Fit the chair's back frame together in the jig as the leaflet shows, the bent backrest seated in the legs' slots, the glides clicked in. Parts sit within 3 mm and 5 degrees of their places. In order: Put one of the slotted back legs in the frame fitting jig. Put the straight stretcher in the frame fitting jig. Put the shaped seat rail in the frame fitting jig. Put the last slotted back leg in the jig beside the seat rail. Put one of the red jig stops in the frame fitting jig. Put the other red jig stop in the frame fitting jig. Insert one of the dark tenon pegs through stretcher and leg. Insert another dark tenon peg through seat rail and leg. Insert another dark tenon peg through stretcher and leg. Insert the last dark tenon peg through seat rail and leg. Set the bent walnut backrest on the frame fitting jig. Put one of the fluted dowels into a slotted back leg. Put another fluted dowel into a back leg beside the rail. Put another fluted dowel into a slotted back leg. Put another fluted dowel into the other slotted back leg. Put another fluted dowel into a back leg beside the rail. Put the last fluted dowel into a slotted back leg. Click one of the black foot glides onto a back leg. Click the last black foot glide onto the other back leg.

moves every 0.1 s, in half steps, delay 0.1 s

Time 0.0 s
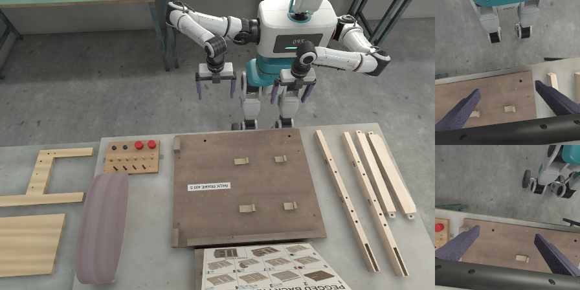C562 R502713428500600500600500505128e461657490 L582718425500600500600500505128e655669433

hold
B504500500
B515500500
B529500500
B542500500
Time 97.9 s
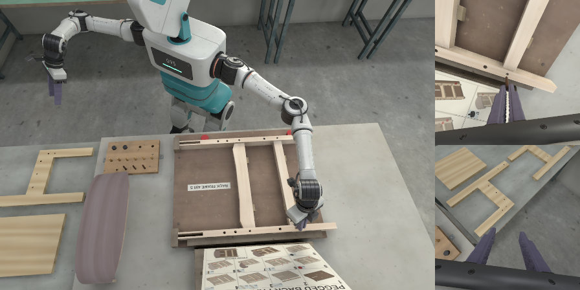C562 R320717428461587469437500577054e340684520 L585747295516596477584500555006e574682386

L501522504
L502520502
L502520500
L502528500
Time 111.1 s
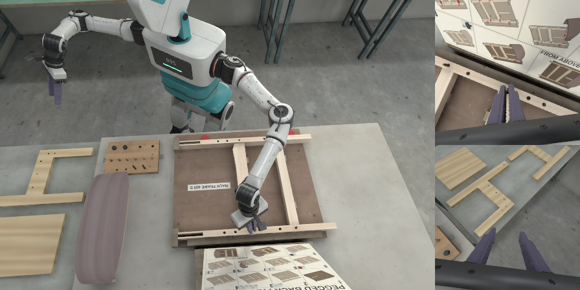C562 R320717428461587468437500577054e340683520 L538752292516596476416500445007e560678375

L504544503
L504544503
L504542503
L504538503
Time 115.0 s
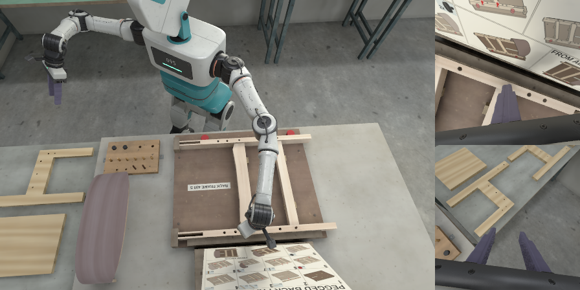C562 R320717428461587468437500577054e340683520 L537757294500600499416499445000e546683368

L504538501
hold
hold
L502514500502500498500
L496490503500500500500
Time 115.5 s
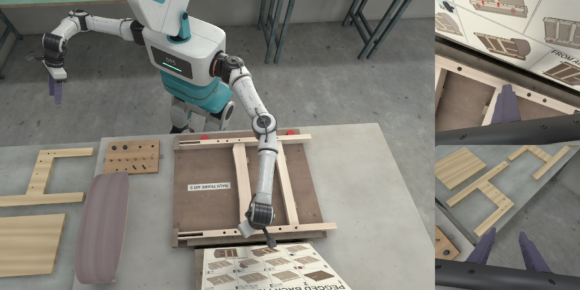C562 R320717429461587468437500577054e340684520 L537757294499600499416499445000e546684368

L467474518500504500500
L434464538500508500524e530466518
L408472552500510500500
L395488559500512500500
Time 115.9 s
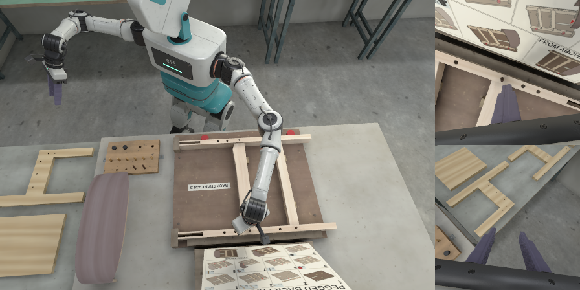C562 R320717428461587469437500577054e340684520 L530753297500600499415499448000e551679370

L389496560502512500500
L387496562502512502500
L387496562502512502500
L389498562502512500500
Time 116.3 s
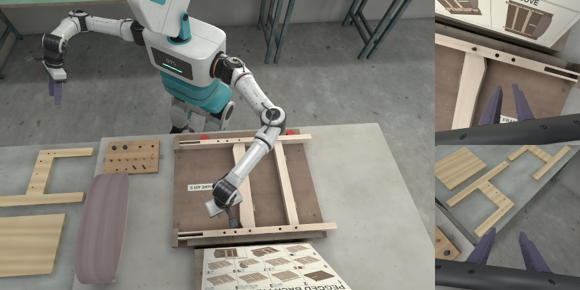C562 R320717428461587469437500577054e340684520 L506751311500600499410499455024e552676371

L387500562502514500500
L387500562502514502500e450488483
L389502562502512502500e442482484
L389502560500512500500e435488485
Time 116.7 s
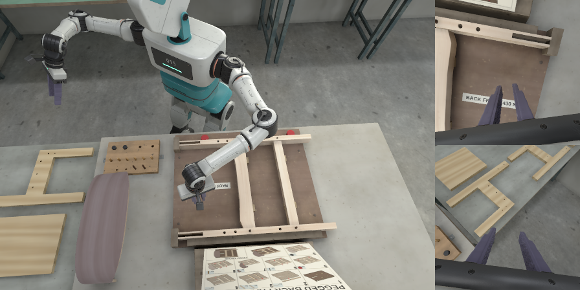C562 R320717428461587469437500577054e340684520 L482750324500600499406500465024e543674368

L387502560500512500500e425492486
L389504562502512500500
L389504562502512500500
L389506560502512502500
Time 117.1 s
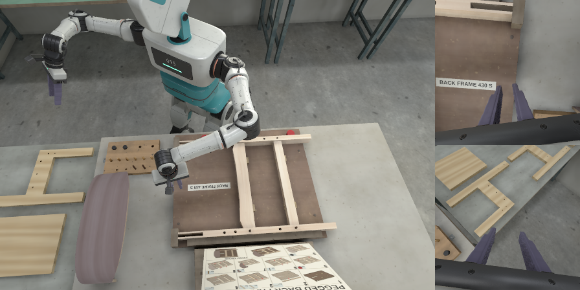C562 R320717428461587469437500577054e340684520 L454751340500600500403500474024e521672364

L389506560500514502500
L389508560500514502500
L389510562500512500500
L389512560500512500500
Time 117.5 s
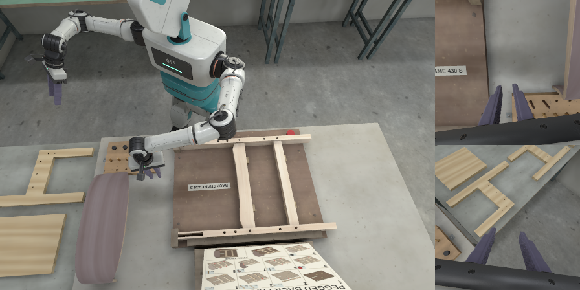C562 R320717428461587469437500577054e340684520 L433752351500600500401500483024e506673365

L396516557500512502500
L407520550500510502500
L431522537500508502500
L457520523
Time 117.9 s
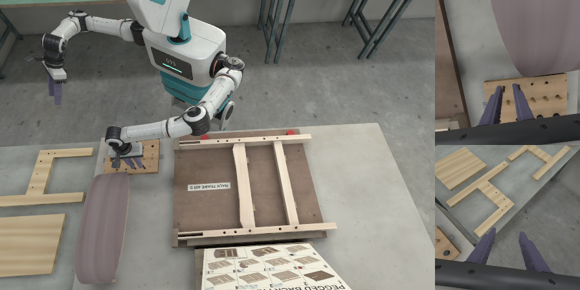C562 R320717428461587469437500577054e340684520 L408756365501600500400501492024e480678374

L481514510500502502500
hold
hold
hold
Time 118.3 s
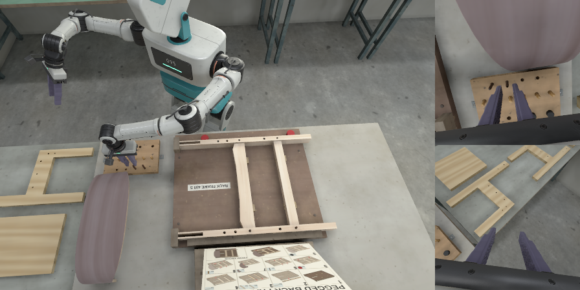C562 R320717428461587469437500577054e340684520 L404759367500600500400500494024e478679375

hold
hold
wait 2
L502518498
L502534498
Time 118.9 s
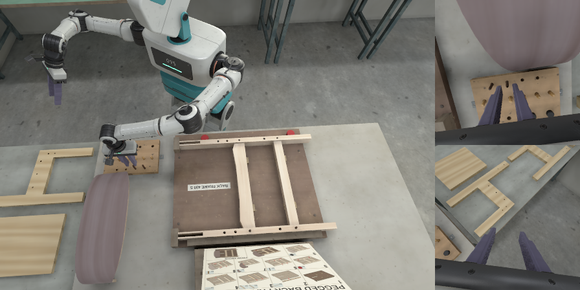C562 R320717428461587469437500577054e340684520 L404759367500600500400500494024e478679375

L500536500500500498500
L498526500
L500516500
hold
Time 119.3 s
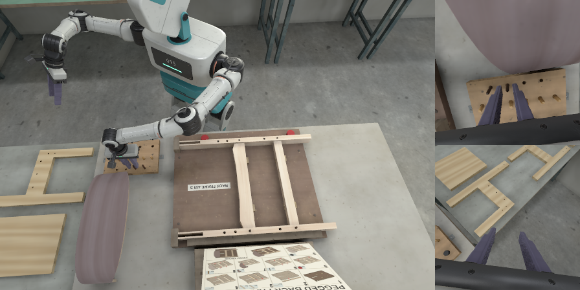C562 R320717428461587469437500577054e340684520 L404766367501600500400501494024e477683376

hold
L500500500498500500476
hold
L500500500500500500500
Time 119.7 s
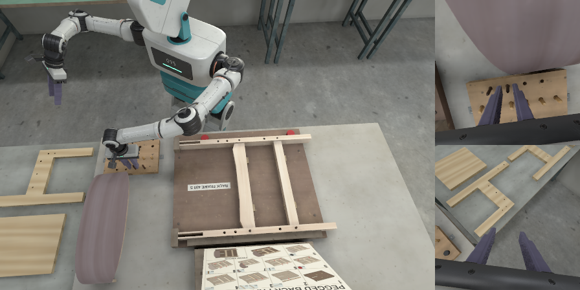C562 R320717428461587469437500577054e340684520 L404766367501600499400501494024e477683376

hold
hold
hold
hold
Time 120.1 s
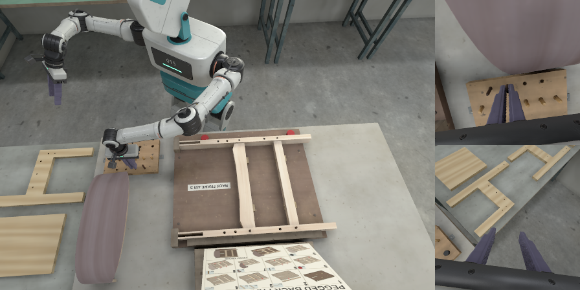C562 R320717428461587469437500577054e340684520 L404766367501600500400501494006e477683376

hold
L500478500
L502454500500502500500
L512432498500506500500
L529422496500512500500
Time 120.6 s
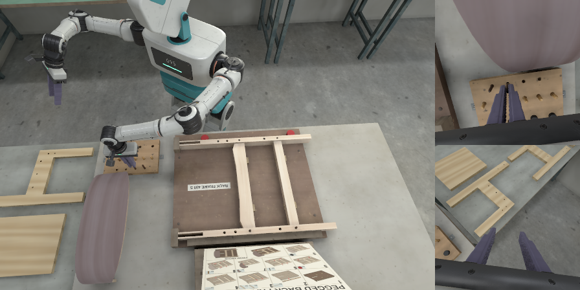C562 R320717428461587469437500577054e340684520 L405760367500600500400500495006e478681375

L553426493502522500500e557448477
L574438492502530500500
L582454489500534498500
L586468487500536498500
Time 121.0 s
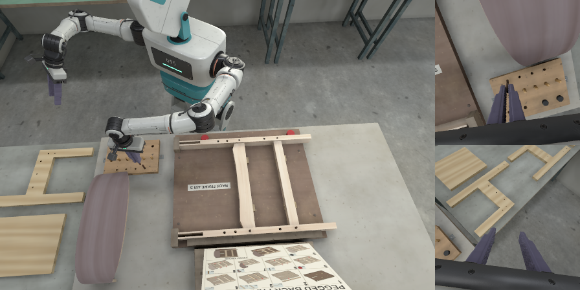C562 R320717428461587468437500577054e340684520 L417744365499600499401499513006e490670370

L586478487502536498500
L586484487502536498500
L586490487500538498500
L584496489500536500500
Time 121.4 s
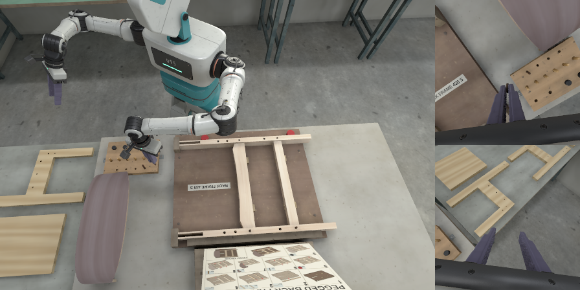C562 R320717428461587468437500577054e340684520 L436740362500600500408500540006e509667366

L582502489500534500500
L576506488500532498500
L556512491500524498500
L535516497500516498500
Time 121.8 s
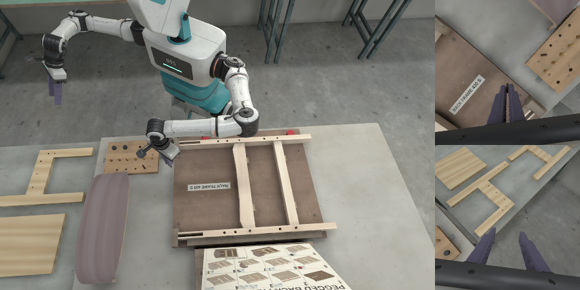C562 R320717428461587468437500577054e340684520 L454740360499600500421500562006e527669365

L518510498
hold
hold
hold
B500500503
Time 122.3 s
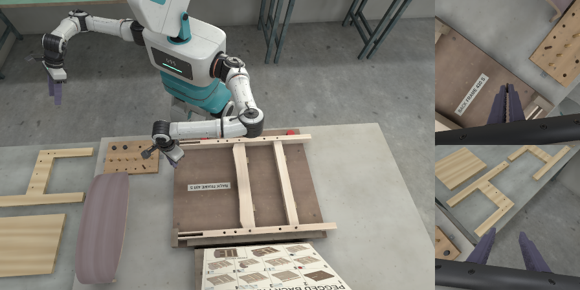C562 R320717428461587469437500577054e340684520 L457742359500600500425500566006e532670366

B500500510
B500500522
R500500498 B500500534
L502502498 B500500544
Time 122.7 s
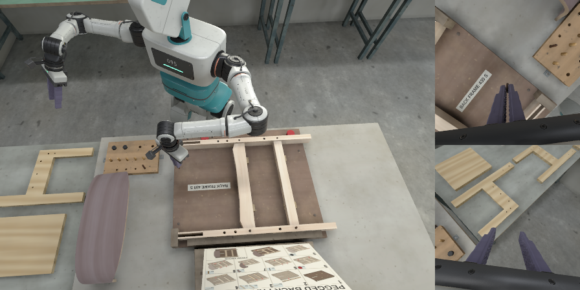C562 R323717421463587467433500574054e339684515 L462742359500600500421500562006e535670368

R502500498 B500500553
R502500498 L502500500 B500500562
B500500568
B500500573
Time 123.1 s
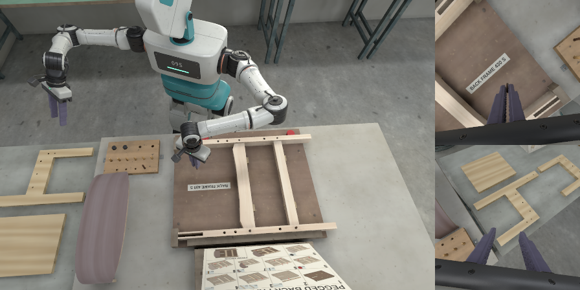C562 R336717395469587461421500562054e335684493 L484742358500600500412500547006e553670379

B500500576
B500500577
B500500576
B500500573
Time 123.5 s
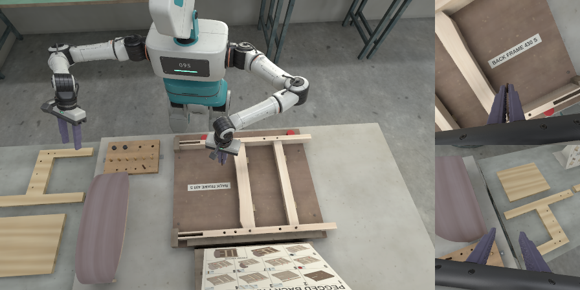C562 R359717366479587455409500542054e337684461 L513742364500600500403500526006e575670400

B500500569
B500500563
B500500555
B500500546
